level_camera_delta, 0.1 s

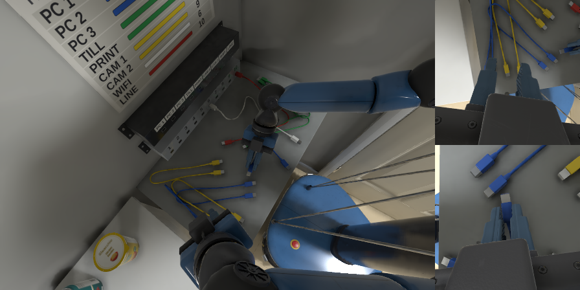R 35 616 219, -25 82 -52, -90 0 43, 13. L -73 407 27, -29 87 39, 80 0 60, 28. Base. Camera 1464, -11 90 43, 99 13 0

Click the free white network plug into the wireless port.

R532507488495472501487 B500500500
